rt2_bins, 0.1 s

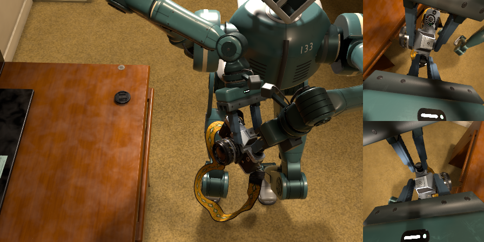R 421 -119 1053, 61 22 -76, 52 -83 18, 50. L 454 -92 1058, -20 -35 -92, -52 83 -20, 19. Camera 1077 -272 1923, -62 0 -78, -2 100 1

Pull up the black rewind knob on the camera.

0 128 128 128 128 128 128 162 128 128 129 128 128 128 255
